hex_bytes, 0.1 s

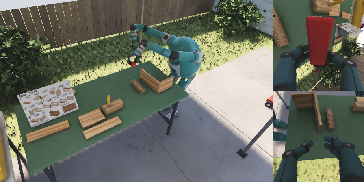R 63 1060 1824, 25 80 -54, -85 -8 -52, 28, tips 0 -23 146, 12 22 147, -12 22 147. L -8 1044 1532, -57 77 -30, -72 -64 -28, 35, tips 0 25 145, 12 -27 146, -12 -27 146. Base. Camera 1359, 3 68 73, 100 -5 0

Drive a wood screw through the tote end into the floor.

800800800800800800C798008008008008008008008008008127F27F98507B6735D6A800800800800800800800800800800800800
